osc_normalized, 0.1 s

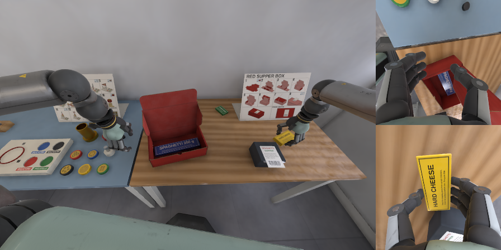R 620 -465 61, 0 0 -100, -82 -57 0, 50, tips 0 -37 145, 23 31 146, 0 31 147, -23 31 146. L 419 329 162, 18 0 -98, 98 -2 18, 50, tips 0 34 145, 23 -34 147, 0 -33 147, -23 -33 147. Base. Camera 133 11 633, 66 9 -75, 14 -99 0

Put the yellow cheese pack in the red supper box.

[-0.003, 0.001, 0.024, 0.000, 0.000, 0.000, 0.45, 0.000, 0.000, 0.000, 0.000, 0.000, 0.000, 0.000, 0.000, 0.000, 0.000, 0.000, 0.000, 0.000, 0.000, 0.000, 0.000, 0.000, 0.000, 0.19, 0.000, 0.000, 0.000, 0.000, 0.000, 0.000, 0.000, 0.000, 0.000, 0.000, 0.000, 0.000, 0.000, 0.000, 0.000]
